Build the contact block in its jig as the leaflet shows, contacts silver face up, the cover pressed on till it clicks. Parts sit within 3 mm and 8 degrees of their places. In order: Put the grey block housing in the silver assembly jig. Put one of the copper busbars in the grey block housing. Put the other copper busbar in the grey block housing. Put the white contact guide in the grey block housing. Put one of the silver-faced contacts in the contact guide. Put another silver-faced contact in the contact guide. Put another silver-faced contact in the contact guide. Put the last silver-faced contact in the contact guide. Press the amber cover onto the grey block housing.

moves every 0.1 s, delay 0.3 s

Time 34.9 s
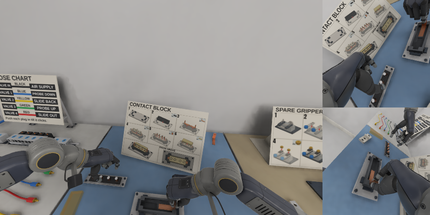C531 R513629295491600499403492522000t515537625i517552626m506545563r490543556l478542551e609608262 L448615316500600500431500427036t514488624i515419625m506457574r490460566l479461559e374556243

R501499499t500497499i499506500
R501495499t500491499i498513499m500499505r500498503l500498504
R500491499t500494500i498513500m500500506r500497504l500499503
R500488499t500497500i499509498m500499504r500498506l501498506
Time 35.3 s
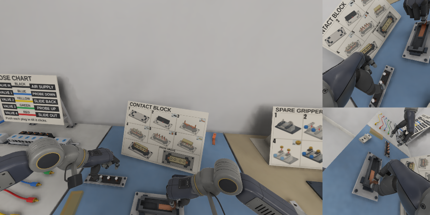C531 R513629295491600499403492522000t515535625i517553626m506545563r490543556l478542551e609608262 L448615316500600500431500427036t514488624i515419625m506457574r490460566l479461559e374556243

R501483499500501500500i499503499m500498505
R503466501500505500500m500498504l500500503
R506450505500510500500m500499504r500500502l500500502e505471528
R515444514500514500500r500500502e508462525
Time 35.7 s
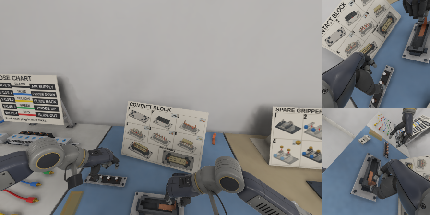C531 R513625295491600499403492522011t515528624i515564626m506545568r490540560l478540555e609607264 L448615316500600500431500427036t514488624i515419625m506457574r490460566l479461559e374556243

R525446524499516500500m500501502r500500502e512463514
R535458534499518500500r500500502l501500501e515472499
R543472541500521500500
R548485545500522500500
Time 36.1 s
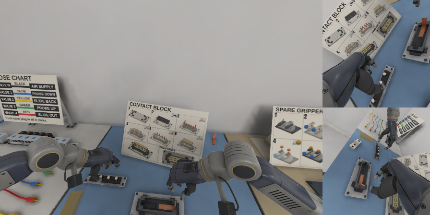C531 R517606299491600500407492535010t515529624i515565625m506543573r490540564l478539558e611595274 L448615316500600500431500427036t514488624i515419625m506457574r490460566l479461559e374556243

R549494547500522500500
R548498548500523499500e507495489
R548500548500524498500e506490494
R548501547500525498500e504491498
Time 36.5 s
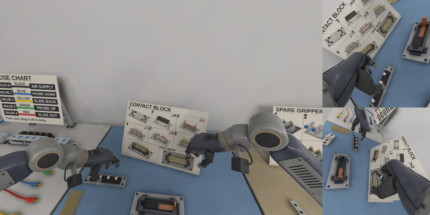C531 R534593316491600502421492561010t515529624i515565625m506543574r490540566l479539559e617587270 L448615316500600500431500427036t514488624i515419625m506457574r490460566l479461559e374556243

R548501547500525499500e502491502
R548500548500524499500e500489507
R547500550500524498500e497486514
R543501552500524498500e494483520
